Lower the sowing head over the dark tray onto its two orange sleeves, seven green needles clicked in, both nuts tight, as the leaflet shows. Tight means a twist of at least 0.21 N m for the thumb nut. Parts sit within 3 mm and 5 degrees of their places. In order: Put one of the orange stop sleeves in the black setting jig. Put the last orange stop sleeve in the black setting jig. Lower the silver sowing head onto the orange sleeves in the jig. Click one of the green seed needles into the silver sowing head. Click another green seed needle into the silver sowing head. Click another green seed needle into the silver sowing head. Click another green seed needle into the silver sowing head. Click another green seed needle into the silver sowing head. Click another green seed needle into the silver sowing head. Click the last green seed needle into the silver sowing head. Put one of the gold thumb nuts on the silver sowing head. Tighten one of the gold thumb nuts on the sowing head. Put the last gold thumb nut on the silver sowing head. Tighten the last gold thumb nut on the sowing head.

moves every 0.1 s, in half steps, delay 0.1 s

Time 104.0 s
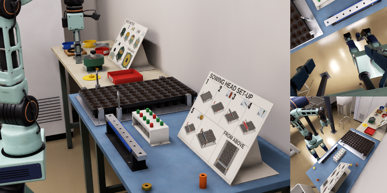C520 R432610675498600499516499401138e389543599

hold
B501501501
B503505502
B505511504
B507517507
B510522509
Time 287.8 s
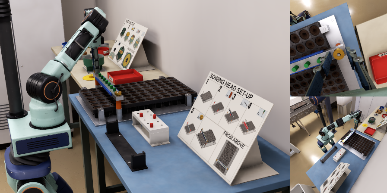C520 R434658806500600501456500590044e448583719

R498500500500416500500
R500500502500436500500
R500500500500462500500e508512501
hold
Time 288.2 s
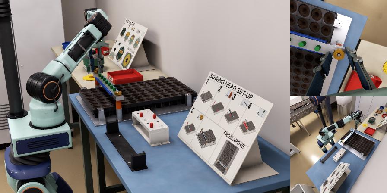C520 R434658806500600501419499558044e450586719

hold
R500500500
R500500500500500500460
R500500500500500500460
R500500500500500500460
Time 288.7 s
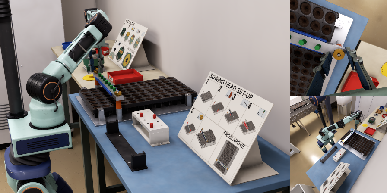C520 R434658806500600501418499558038e450586719

R500500500500500500467
hold
hold
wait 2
R500500500500526500500
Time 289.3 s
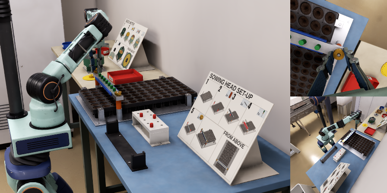C520 R434658806500600501419499558031e450586719

R500500500500556500500
R502500500500580500500
R502500500502596500500
R502500500502602500500e486482498
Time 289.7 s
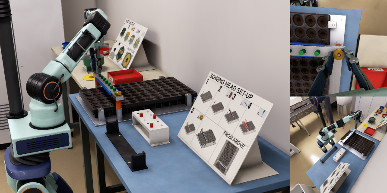C520 R434658806500600501445499584031e448584719

R502500498502602500500
R502500498500602500500
R502498498500604500500
R500498498500604500500e482486500
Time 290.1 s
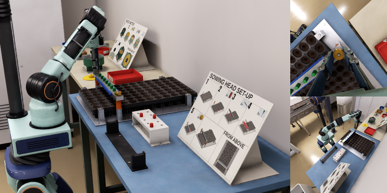C520 R434658807500600501530499595030e443579719

R500498498502602498500
R500498496502604498500
R500498496502604500500
R500498496500602500500
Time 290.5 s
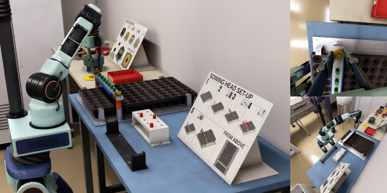C520 R434659807501600500584499554030e439577719

R500498496500602500500
R500498496500604500500e482492502
R500498496500602500500
R498498496500602500500
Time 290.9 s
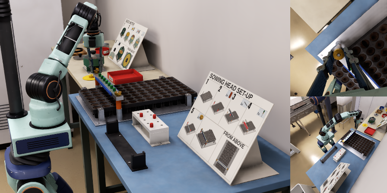C520 R434659807500600499595499469030e434574720

R498498496502604500500
R498496496502602500500
R498496496500600502500
R498496498500604502500
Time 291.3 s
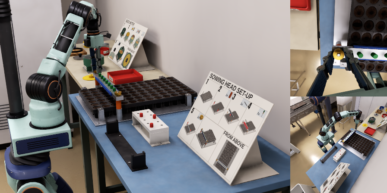C520 R434659807500600499554499416030e430572720

R498496498502602500500e486492500
R498496498502602500500
R498496498502598500500
R498496498502586500500
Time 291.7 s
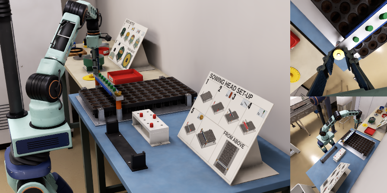C520 R434659807499600499478499402030e426571721

R498496498502568500500
R498496498502536500500
hold
hold
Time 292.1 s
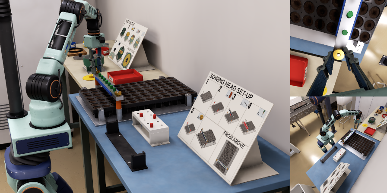C520 R434659807499600500434499425030e423570721

R498496498500500498514
hold
hold
hold
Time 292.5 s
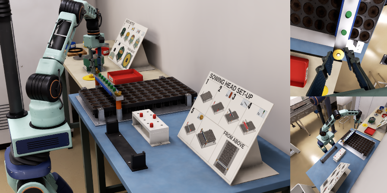C520 R434658806499600500433499425039e423570721

R500502502500494500500
R500500500500472500500
R500500500500448500500
R500500500498422500500
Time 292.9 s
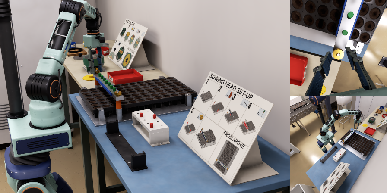C520 R434658806499600500445500416044e424570721

R500500500498404500500
R500502500498400500500
R500502498498400500500e527510497
R500500500498398500500
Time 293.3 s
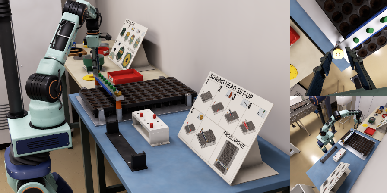C520 R434659806500600499514499401044e428572720

R500500500500398500500
R500500500500398500500
R500500500498398500500
R500500500498398500500
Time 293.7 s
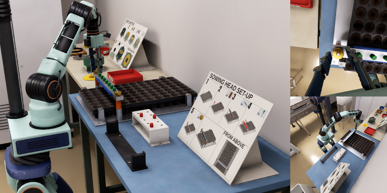C520 R434658806500600499580500440044e433573720

R500502500498396500500
R500502500498396498500e524514499
R500500500498398498500
R502500500498398500500
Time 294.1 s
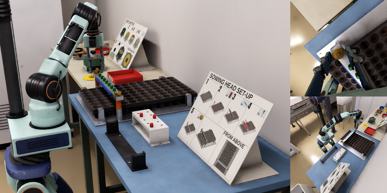C520 R434659806501600500600499505044e436575720

R500500500498400500500
R500500500498398500500
R500502500498398500500e524518499
R500502500498398500500
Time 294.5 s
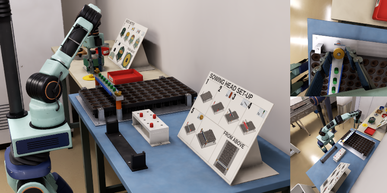C520 R434658806501600500559499581044e442579719

R500500500498398500500
R500500500500400500500
R500500500500400500500
R500502500498398500500e522524503
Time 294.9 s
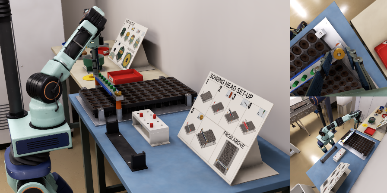C520 R434659806500600501485499599044e446582718

R498500500498400500500
R500502500498412500500
R500500500498434500500
R500500500500464500500
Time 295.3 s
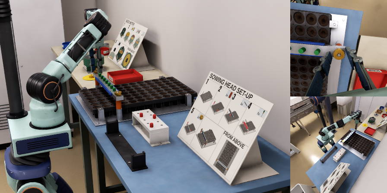C520 R434658806500600501429499571044e449585719

hold
R500500500
R500500502500500500500
hold
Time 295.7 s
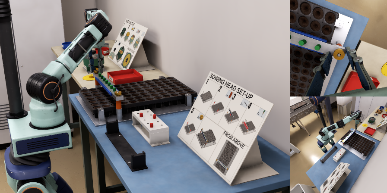C520 R434658806500600501419499558044e450586719

hold
R500500498500500500460
R500500500500500500460
R500500500500500500460
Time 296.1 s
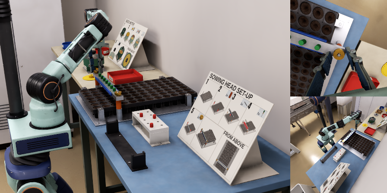C520 R434658806500600501419499558034e450586719

R500502500500500500466
hold
hold
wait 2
R500502500500526500500
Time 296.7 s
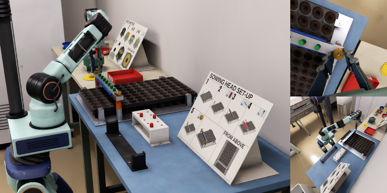C520 R434658806500600501419499558031e450586719

R500502500500556500500
R500500500500580500500e490490499
R500500498500594500500
R500500498502600500500
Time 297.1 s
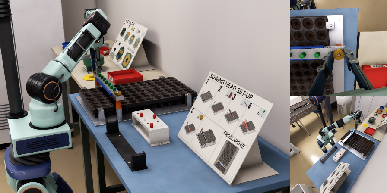C520 R434659807500600501463499593030e447584719

R502500498502600500500
R502500498502602500500
R502498498502602500500e484484500
R502498498502602500500
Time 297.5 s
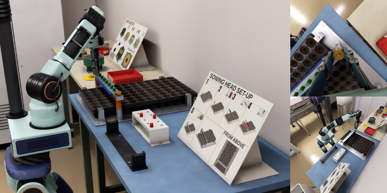C520 R434659807501600500539500592030e443580719

R502498498502600500500
R500498496502602500500
R500498496502604498500
R500498496500602498500
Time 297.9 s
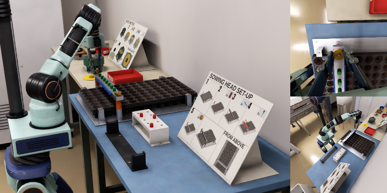C520 R434659807500600500593500537030e438576719

R500498496500602500500e482492502
R500498496500602500500
R500498496500600500500
R498498496500602500500
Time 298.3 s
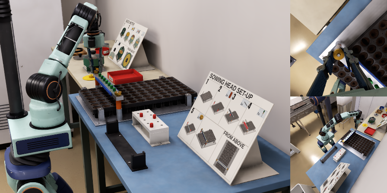C520 R434659807500600499596499471030e435575720

R498498496502604500500
R498496496502602500500
R498496496500602500500e486492500
R498496496500602502500
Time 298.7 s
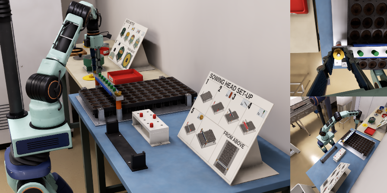C520 R434659807500600499538499408030e430572720

R498496498502600502500
R498496498502584500500
R498496498502568500500
R498496498502556500500
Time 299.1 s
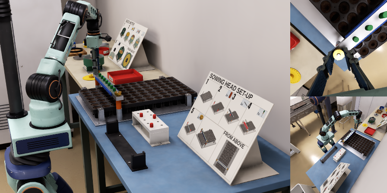C520 R434659807499600499474499404030e426571721

R498496498502548500500
R498496498502544500500
R498496498500538500500
R498496498500530500500
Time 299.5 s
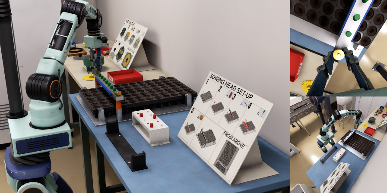C520 R434659807499600499446499416030e424570721

R498496498500524500500
R498496498500514500500
hold
hold
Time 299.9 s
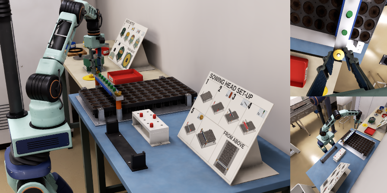C520 R434659807499600500434499425030e423570721

R498496498500510500500
R498496498500520500500
R498496498500522500500
R498496498500522500500
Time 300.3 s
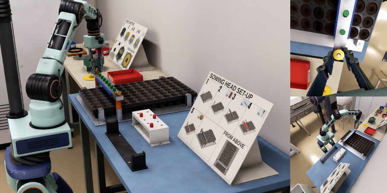C520 R434659807499600500427499432030e423570721

R498496498500524500500
R498496500500524500500
R500500500500492500500
hold
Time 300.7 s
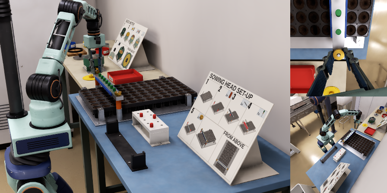C520 R434659806499600500420499440030e422570721

hold
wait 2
R500500500500504500500
R500500500500510500500
hold
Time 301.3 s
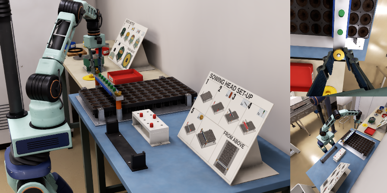C520 R434659806499600500421499439030e422570721

hold
R500500500500504500520
hold
hold
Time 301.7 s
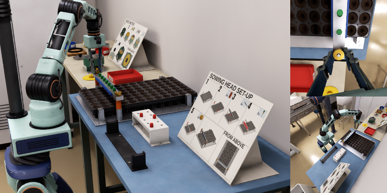C520 R434659806499600500419499441035e422570721

hold
hold
hold
R500484500
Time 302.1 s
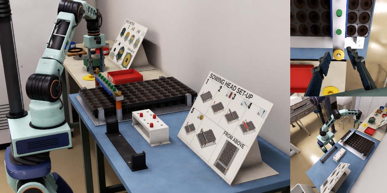C520 R434659806499600500419499442050e422570721

R500466500
R500440500
R500420500
R500412500
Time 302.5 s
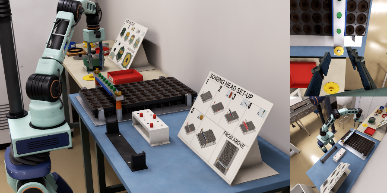C520 R434649807499600500419499442050e421569720

R498416500
R498436500
R498458500
R500482500
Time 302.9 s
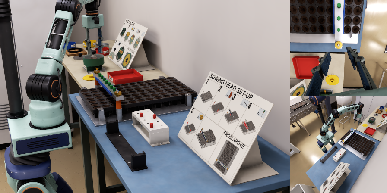C520 R434633807499600500419499442050e420567720

hold
hold
hold
hold
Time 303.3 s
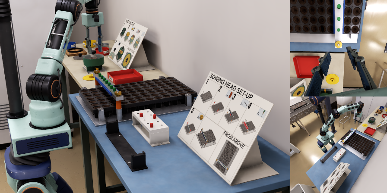C520 R434632807499600500419499442050e419568720

hold
hold
hold
hold
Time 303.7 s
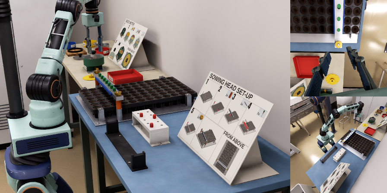C520 R434632807499600500419499442050e419568720

done
